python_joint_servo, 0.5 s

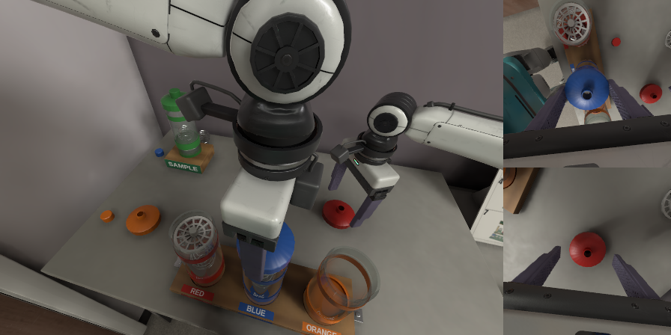R joints 82 44 -88 97 84 -87 -52, 481 -216 60, 0 0 -100, 97 26 0, 104. L joints 130 11 -104 114 126 -72 165, 293 -8 219, 0 0 -100, 95 -30 0, 82. Torso joints 391. Base. Head 3 45. Camera 151 4 512, 70 4 -71, 5 -100 0
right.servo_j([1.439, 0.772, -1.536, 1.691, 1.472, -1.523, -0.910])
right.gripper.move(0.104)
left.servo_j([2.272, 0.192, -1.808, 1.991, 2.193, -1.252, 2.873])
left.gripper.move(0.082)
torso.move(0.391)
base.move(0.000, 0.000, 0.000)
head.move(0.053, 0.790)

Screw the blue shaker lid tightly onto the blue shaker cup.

right.servo_j([1.378, 0.763, -1.557, 1.666, 1.421, -1.462, -0.918])
left.servo_j([2.266, 0.179, -1.815, 1.994, 2.183, -1.237, 2.891])
left.gripper.move(0.070)
